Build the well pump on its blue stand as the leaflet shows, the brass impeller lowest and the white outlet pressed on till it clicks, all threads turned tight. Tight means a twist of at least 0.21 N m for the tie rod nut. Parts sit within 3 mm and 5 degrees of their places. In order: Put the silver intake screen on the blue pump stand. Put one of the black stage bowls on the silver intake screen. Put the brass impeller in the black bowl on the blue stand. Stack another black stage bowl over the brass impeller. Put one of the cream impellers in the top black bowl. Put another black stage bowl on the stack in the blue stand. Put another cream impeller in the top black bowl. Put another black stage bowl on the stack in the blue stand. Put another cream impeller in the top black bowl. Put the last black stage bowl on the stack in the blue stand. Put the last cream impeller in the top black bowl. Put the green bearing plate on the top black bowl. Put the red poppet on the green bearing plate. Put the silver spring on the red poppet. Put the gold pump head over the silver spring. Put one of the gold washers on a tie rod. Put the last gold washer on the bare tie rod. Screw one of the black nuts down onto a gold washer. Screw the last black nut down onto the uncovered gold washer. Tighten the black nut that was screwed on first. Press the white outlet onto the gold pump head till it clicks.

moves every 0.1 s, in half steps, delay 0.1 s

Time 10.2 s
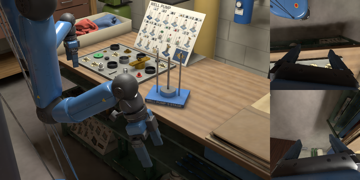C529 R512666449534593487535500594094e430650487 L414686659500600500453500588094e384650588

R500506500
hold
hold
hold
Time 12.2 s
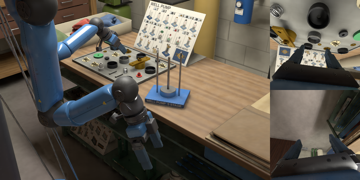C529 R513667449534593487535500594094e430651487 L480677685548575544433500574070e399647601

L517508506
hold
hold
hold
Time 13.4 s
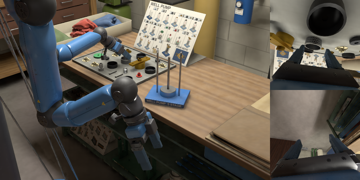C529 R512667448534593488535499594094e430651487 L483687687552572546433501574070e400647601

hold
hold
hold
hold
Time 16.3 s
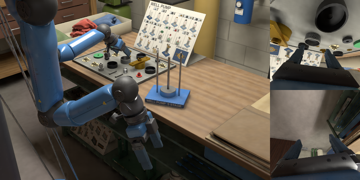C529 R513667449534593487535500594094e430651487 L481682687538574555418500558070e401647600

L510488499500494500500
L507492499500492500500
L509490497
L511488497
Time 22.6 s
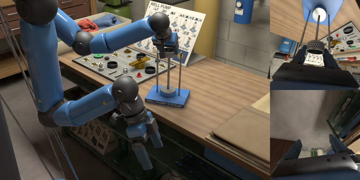C529 R513667449534593487535500594094e430651487 L536639588523574563406500535057e448620567

hold
hold
hold
hold
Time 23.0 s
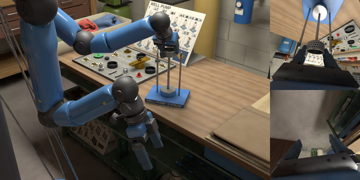C529 R513667449534593487535500594094e430651487 L536639589523574563406500535057e448620568

L501504499
L500510497
L500518497
L499528499
L500546500
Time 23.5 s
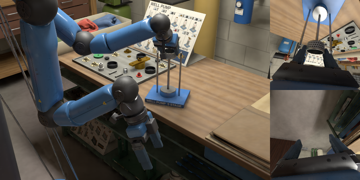C529 R513667449534593487535500594094e430651487 L536641589523574563406500535057e448621567

L500562500
L500578500
L500584500
L500588500
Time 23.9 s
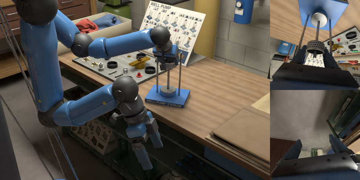C529 R513667449534593487535500594094e430651487 L536654589523574563406500534057e446623568

L499586499
L499578499
L500566500
L500546500
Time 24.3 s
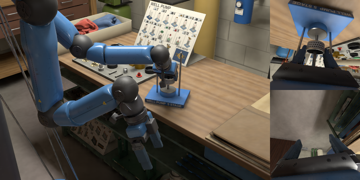C529 R513667449534593487535500594094e430651487 L536673589523574563406500534057e445624568

L499528499499500499510
L499512499499500499506
hold
hold
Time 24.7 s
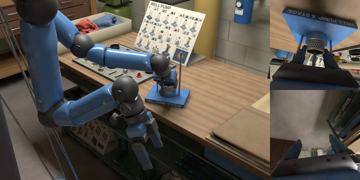C529 R513667449534593487535500594094e430651487 L536681589523574563406500534061e445624568

hold
hold
hold
hold
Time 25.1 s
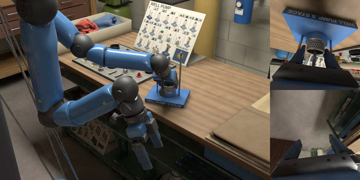C529 R513667449534593487535500594094e430651487 L536681589523574563406500535063e445624568

L496488493
L493476481
L487460466
L481450457501500501507
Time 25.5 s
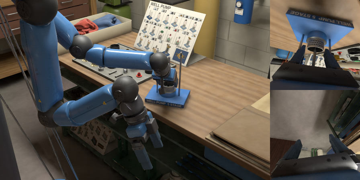C529 R513667449534593487535500594094e430651487 L535676585523574563406500535063e443625566

L474456464
L465470481500500500500
L442488500501500499500
L420502518503500497500
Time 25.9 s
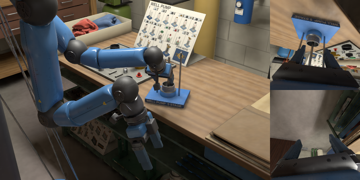C529 R513667449534593488535500594094e430651487 L528669580524574563406500535070e439628565

L406508528503500497500
L403510537
L412512553501496499500
L429512570501494499500
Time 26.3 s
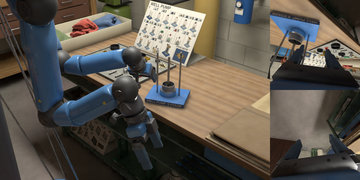C529 R512667449534593487535500594094e430651487 L508670586525573563406502535070e421641570

L447514586500492500500
L458514595500490503500
L460514598500488503500
L462512597500488503500
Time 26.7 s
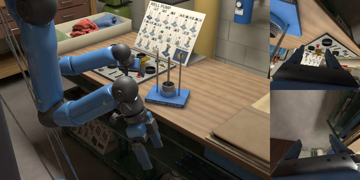C529 R513667449534593487535500594094e430651487 L497673605521573565404501529070e408647577

L463512592500490503500
L468514583499492501500
L474516557
L484516532500498500500
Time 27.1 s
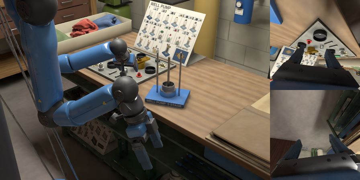C529 R512667449534593487535500594094e430651487 L489676624515575565403500522070e403649582

L490510512
L497502503
hold
hold
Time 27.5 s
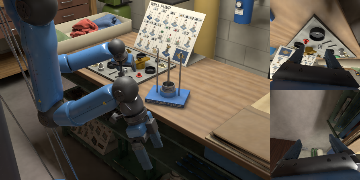C529 R513667449534593487535500594094e430651487 L488678627515574565402500522070e400649583

L500512500
L500526500
L500542500
L501552499
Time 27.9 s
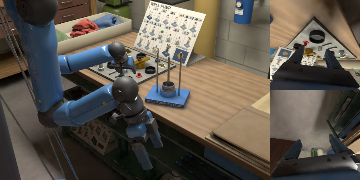C529 R513667449534593487535500594094e430651487 L488682627515574565402500522070e400649583

L500546500
L500530500
hold
L499502499
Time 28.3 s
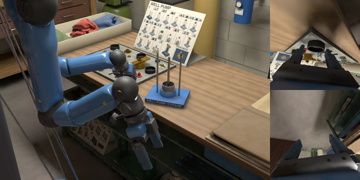C529 R513667449534593487535500594094e430651487 L488691627515574565402500522070e400649583

L499500499500500500482
hold
hold
hold
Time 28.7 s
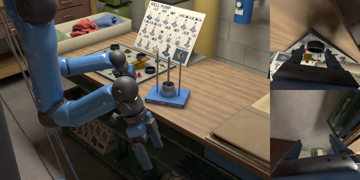C529 R513667449534593487535500594094e430651487 L488691627515574565402500522066e399649583

hold
hold
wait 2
L500484500
L501466499
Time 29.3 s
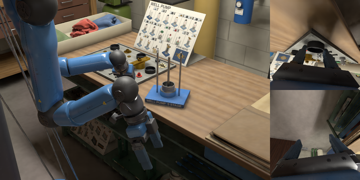C529 R513667449534593487535500594094e430651487 L488691627515574565402500522057e399649583

L505452487
L511444473500502500500
L523440448501504499500
L533440427501506499500
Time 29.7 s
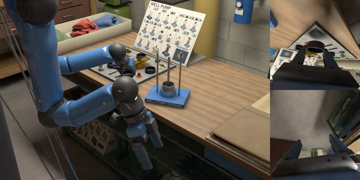C529 R513667449534593487535500594094e430651487 L490680623516574565403501523057e401649582

L535440418503506500500
L536440416500506500500
L538442415500508500500
L539442416501508499500
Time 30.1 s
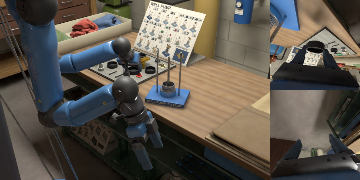C529 R513667449534593487535500594094e430651487 L498666605519574565404501528057e409647578

L542442419501506499500
L546442424500506500500
L558440434499506501500
L571440447
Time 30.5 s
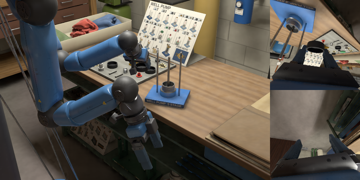C529 R512667449534593487535500594094e430651487 L507654587523573564406501533057e421641570

L582440461497502500500
L584442473
L578450487499502501500
L568462502
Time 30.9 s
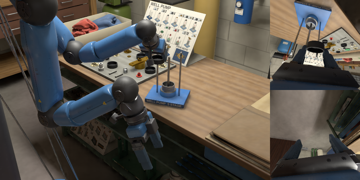C529 R513667449534593487535500594094e430651487 L525641579523574563406500534057e438629564

L550482524
L531502542
L518510546
L512508536
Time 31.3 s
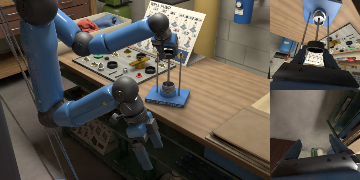C529 R513667449534593487535500594094e430651487 L535639585523574563406500534057e447620565

L507504519
hold
L499498499
hold
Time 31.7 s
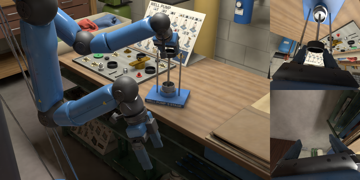C529 R513667449534593487535500594094e430651487 L536639589523574563406500534057e448620567

hold
L499502501
L499508499
L499518499
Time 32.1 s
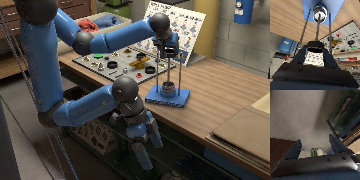C529 R513667449534593487535500594094e430651487 L536640589523574563406500534057e448621567

L499528499
L500550500
L500572500
L499586501
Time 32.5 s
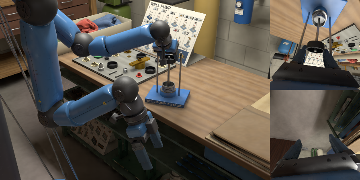C529 R513667449534593487535500594094e430651487 L536649589523574563406500534057e446622567

L500590500
L499586499
L499576499
L499554499
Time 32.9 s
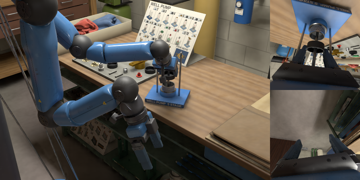C529 R513667449534593487535500594094e430651487 L536668589523574563406500534057e444625568

L500532500499500501510
L500512500499500501506
hold
hold
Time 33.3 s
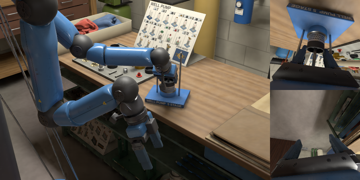C529 R513667449534593487535500594094e430651487 L536674589523574563406500534058e445624568

hold
hold
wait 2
L495490491
L492476480
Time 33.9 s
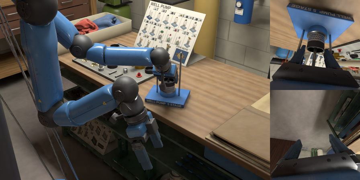C529 R513667449534593487535500594094e430651487 L536674588523574563406500534063e444624568

L487460466
L483450458500500500467
L473458465501500499500
L461472479501502499500
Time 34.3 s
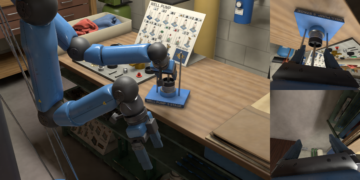C529 R513667449534593487535500594094e430651487 L533665581523574563406500534063e442626565

L438486501501506499500
L416496519503508497500
L406504534503510494500
L408506548502510496500
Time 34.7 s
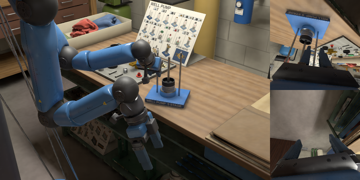C529 R513667449534593487535500594094e430651487 L518662582528573562408502539030e430636567

L423508567503508497500
L441510583
L458510595503504500500
L472508601
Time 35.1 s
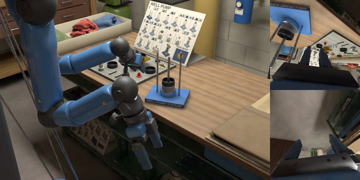C529 R512667449534593488535500594094e430651487 L502664597533572561410503544030e410646575

L480506604500502500500
L484504606
L487506606499500501500
L489506604
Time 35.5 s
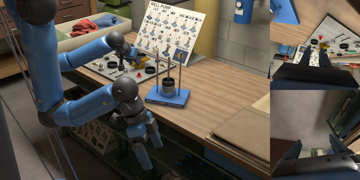C529 R513667449534593488535500594094e430651487 L498665620534572561411503546030e403649581

L490506603501500501500
L490506606501500501500
L490506606
L489506604500500500500
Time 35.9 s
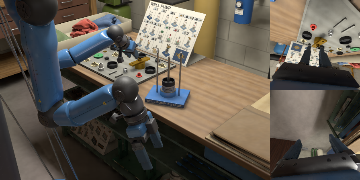C529 R513667449534593488535500594094e430651487 L496667644533573560411502546030e403648587

L489506604
L489508604500500503500
L491508604
L491508604
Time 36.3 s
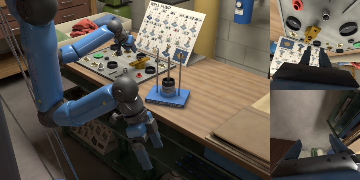C529 R512667449534593488535500594094e430651487 L493669670532573560411501546030e407646596

L490506603
L490506603499500501500
L491506604
L491506604
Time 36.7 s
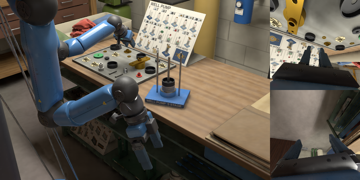C529 R513667449534593488535500594094e430651487 L491671690532574559411501546030e411643604

L491508604501500501500
L490512603
L489518596
L486526584
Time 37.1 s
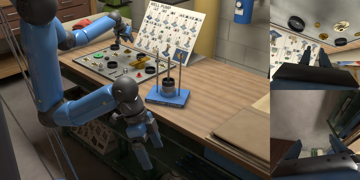C529 R513667449534593487535500594094e430651487 L489673713531574560411500546030e416636618

L488526558499500501500
L493520531
L497510511
L499504501
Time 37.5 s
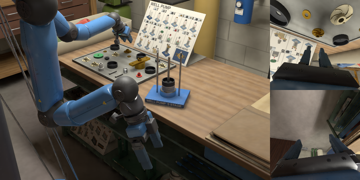C529 R513667449534593487535500594094e430651487 L487678724531575559411500546030e419629628

hold
hold
L500512500
L500526500
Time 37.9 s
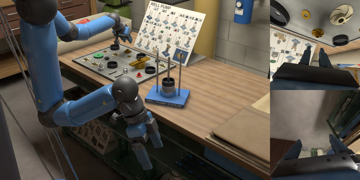C529 R513667449534593487535500594094e430651487 L487679724531574559411500546030e419629627

L500542500
L500552500
L499546499
L499528499
